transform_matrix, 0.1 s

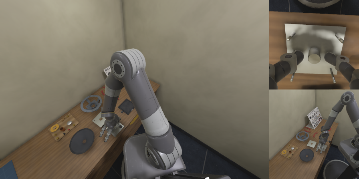R 333 257 34, 0 0 -100, -65 76 0, 40, tips 0 -32 176, 30 125 157, 0 30 178, -30 125 157. Base. Camera 16 141 864, 64 -13 -75, -20 -98 0
matrix: -0.760 -0.650 0.000 0.333 -0.650 0.760 0.005 0.257 -0.003 0.004 -1.000 0.034; gripper: 0.040; thumb: 0.000 -0.032 0.176; index: 0.030 0.125 0.157; middle: 0.000 0.030 0.178; ring: -0.030 0.125 0.157
base: 0.000 0.000 0.000

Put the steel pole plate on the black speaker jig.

matrix: -0.760 -0.650 0.000 0.333 -0.650 0.760 0.005 0.257 -0.003 0.003 -1.000 0.034; gripper: 0.034; thumb: 0.000 -0.028 0.176; index: 0.030 0.126 0.157; middle: 0.000 0.026 0.178; ring: -0.030 0.126 0.157
